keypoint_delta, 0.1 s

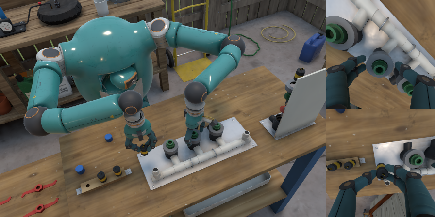R -139 750 506, 0 100 0, 95 0 31, 16, tips 0 -15 144, 12 18 146, -12 18 146. L 51 802 584, -2 100 0, -51 -1 -86, 65, tips 0 41 145, 12 -41 147, -12 -41 146. Base. Camera 1725, -6 73 68, 100 9 0

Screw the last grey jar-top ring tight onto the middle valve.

R515506506514500502485500496t500530483i500475489m500475489 L502499500540501484457499517t500500500i500499500m500500500
